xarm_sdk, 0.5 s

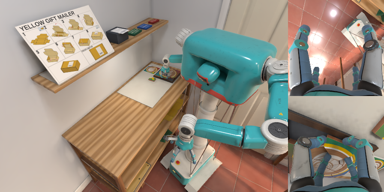R -136 -578 860, -7 -16 -98, -6 -98 17, 58, tips 0 -35 123, 28 0 123, 0 37 123, -23 0 123. L 462 139 1042, 0 0 -100, 0 -100 0, 126, tips 0 73 123, 73 0 123, 0 -73 123, -73 0 123. Base. Camera 851 364 1797, -45 -60 -66, -77 63 -5
right.set_servo_cartesian([-136.5, -578.1, 860.2, 170.4, 3.6, -4.1])
right.set_gripper_position(393)
right.move_thumb(0.0, -34.8, 122.5)
right.move_index(27.7, 0.0, 122.9)
right.move_middle(0.0, 36.8, 122.7)
right.move_ring(-23.5, 0.0, 122.6)
left.set_servo_cartesian([461.7, 139.4, 1042.4, -180.0, 0.1, 0.0])
left.set_gripper_position(850)
left.move_thumb(0.0, 72.7, 123.1)
left.move_index(72.8, 0.0, 123.1)
left.move_middle(0.0, -72.8, 123.1)
left.move_ring(-72.8, 0.0, 123.1)
base.move(0.0, 0.0, 0.0)

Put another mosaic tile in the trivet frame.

right.set_servo_cartesian([-136.7, -578.4, 860.1, 170.4, 3.6, -4.1])
right.set_gripper_position(454)
right.move_thumb(0.0, -39.7, 122.8)
right.move_index(32.7, 0.0, 123.0)
right.move_middle(0.0, 41.9, 122.9)
right.move_ring(-27.5, 0.0, 122.8)
left.set_servo_cartesian([461.9, 139.4, 1042.3, -180.0, 0.1, 0.0])
